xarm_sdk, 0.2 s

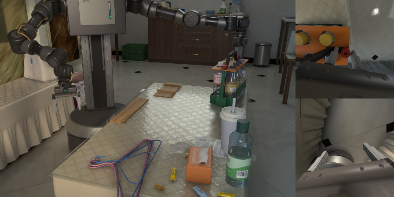R 475 -231 41, 0 0 -100, 0 -100 0, 110. L 391 847 236, 0 0 -100, -51 86 0, 39. Base. Camera 1910 -208 584, -90 27 -34, 29 96 -1
right.set_servo_cartesian([474.6, -231.3, 40.7, -179.9, 0.0, 0.0])
right.set_gripper_position(850)
left.set_servo_cartesian([391.0, 846.5, 236.0, 179.8, 0.0, -149.0])
left.set_gripper_position(305)
base.move(0.0, 0.0, 0.0)

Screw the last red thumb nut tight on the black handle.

right.set_servo_cartesian([474.6, -231.3, 41.0, -179.9, 0.0, 0.0])
left.set_servo_cartesian([390.2, 846.3, 235.7, 179.8, 0.0, -122.0])
